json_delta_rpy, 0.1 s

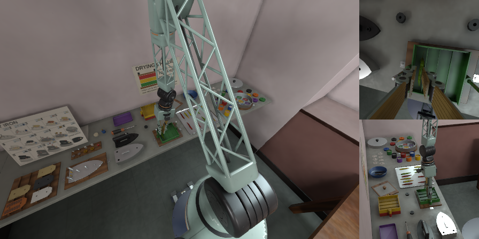R 602 40 74, 0 21 -98, 0 -98 -21, 17. Base. Head -28 49. Camera 49 174 838, 58 -31 -75, -47 -88 0

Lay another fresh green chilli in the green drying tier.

{"arm": {"position": {"x": -0.5, "y": -1.5, "z": 21.0}}}
